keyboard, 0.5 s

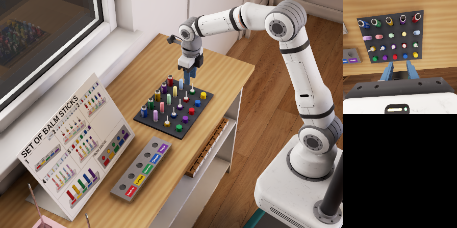R 70 1187 1338, 1 100 -1, 50 1 87, 36. Camera 2148, 0 72 70, 100 0 0

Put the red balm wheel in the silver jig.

> a7 f61 w27
